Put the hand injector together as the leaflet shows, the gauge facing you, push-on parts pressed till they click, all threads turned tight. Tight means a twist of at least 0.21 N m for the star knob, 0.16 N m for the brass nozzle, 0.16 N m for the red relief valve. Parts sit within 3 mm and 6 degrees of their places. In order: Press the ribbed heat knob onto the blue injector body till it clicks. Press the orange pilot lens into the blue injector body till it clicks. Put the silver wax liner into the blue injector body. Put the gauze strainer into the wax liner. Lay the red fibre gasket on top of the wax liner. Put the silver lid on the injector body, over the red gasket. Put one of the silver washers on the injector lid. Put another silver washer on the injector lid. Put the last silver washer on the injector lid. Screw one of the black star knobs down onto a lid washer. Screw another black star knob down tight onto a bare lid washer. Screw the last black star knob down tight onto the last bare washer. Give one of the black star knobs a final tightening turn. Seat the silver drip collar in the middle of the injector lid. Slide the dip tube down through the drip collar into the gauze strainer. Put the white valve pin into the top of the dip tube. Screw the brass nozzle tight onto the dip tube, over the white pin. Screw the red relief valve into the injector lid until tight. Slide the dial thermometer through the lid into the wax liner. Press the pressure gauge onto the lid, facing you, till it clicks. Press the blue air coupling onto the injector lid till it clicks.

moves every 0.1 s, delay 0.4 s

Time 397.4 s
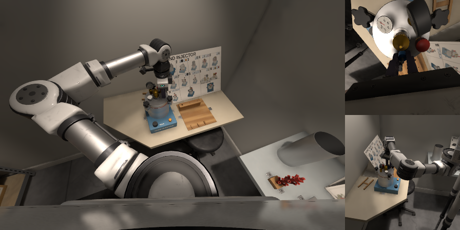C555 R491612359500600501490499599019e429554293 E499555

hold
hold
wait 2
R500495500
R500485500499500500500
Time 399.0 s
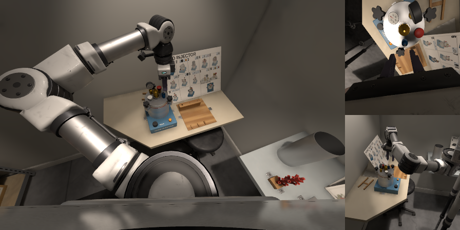C555 R496593355500600500490500599036e432543293 E499555

R516493488
R508497494
hold
hold
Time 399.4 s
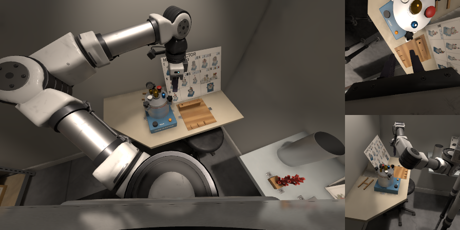C555 R508587346500600500490500599036e436538294 E499555

hold
hold
hold
hold
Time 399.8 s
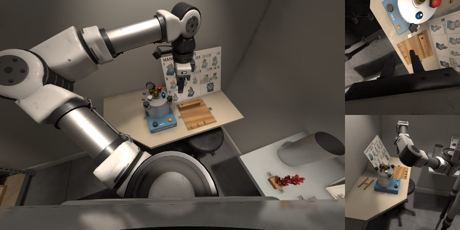C555 R511586344500600500490500599036e436537294 E499555

hold
hold
hold
hold
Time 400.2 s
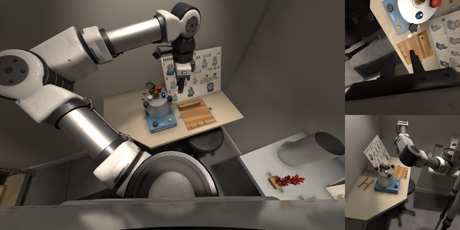C555 R511586344500600500490500599036e436537294 E499555

hold
hold
hold
hold
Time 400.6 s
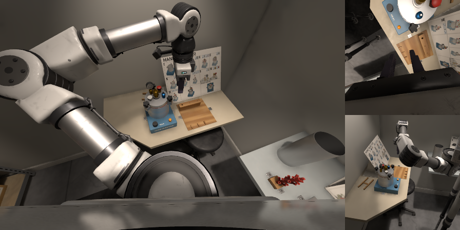C555 R511586344500600500490500599036e436537294 E499555

done
